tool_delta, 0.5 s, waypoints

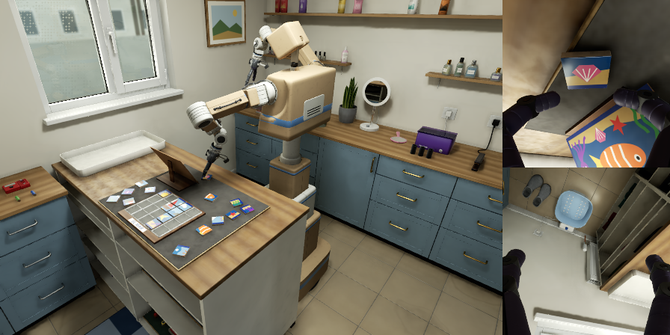R -9 428 1974, -28 96 10, -32 0 -95, 126, tips 0 -74 146, 0 74 147. L -249 790 1418, -40 91 5, -14 0 -99, 52, tips 0 35 133, 0 -34 134. Base. Camera 1675, 0 47 88, 100 0 0

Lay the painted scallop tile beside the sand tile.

R500500500500500500500 L512501523501500500498t500497498i500502499 B500500500
